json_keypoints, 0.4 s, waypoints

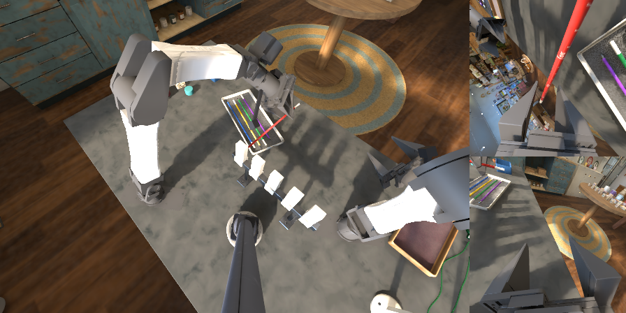R 280 -361 122, 84 42 -35, 55 -69 48, 75. L 344 -78 127, 6 -77 -64, 43 60 -68, 37. Camera -96 11 627, 47 8 -88, 17 -99 0
{"right": {"points": [179.3, -411.0, 164.2, 253.8, -327.8, 99.5, 305.6, -393.3, 144.8]}, "left": {"points": [336.2, 13.8, 203.8, 356.3, -61.5, 108.1, 331.6, -95.5, 146.8]}}

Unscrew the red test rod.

{"left": {"points": [354.3, 40.4, 161.6, 352.5, -74.8, 117.7, 344.1, -81.9, 173.7]}}
